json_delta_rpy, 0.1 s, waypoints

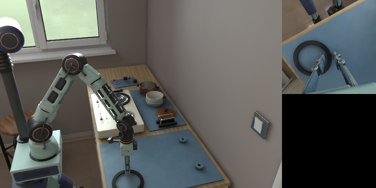R 425 -127 39, 0 0 -100, 19 98 0, 33. Base. Camera 253 -1064 1009, 22 84 -49, 97 -25 0

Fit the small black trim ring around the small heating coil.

{"arm": {"position": {"x": 1.1, "y": 0.0, "z": -8.0}, "rotation": {"roll": 0.0, "pitch": -0.1, "yaw": 0.0}}, "base": {"forward": -0.2, "left": -0.6, "turn_left": 0.0}}
